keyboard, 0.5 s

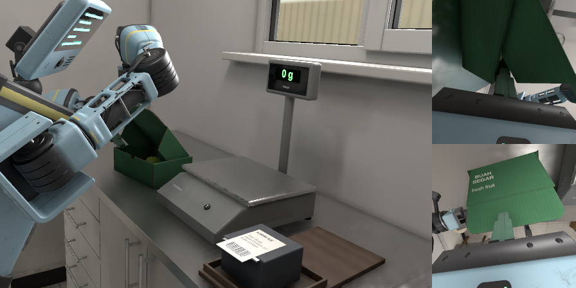R -247 214 1294, 8 99 8, 70 0 -72, 0. L -311 369 1354, 61 47 -64, 33 -88 -33, 0. Base. Camera 464, 1 25 97, 100 -5 0

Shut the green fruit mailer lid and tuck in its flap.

R> a14 f40 s14 k6 j7
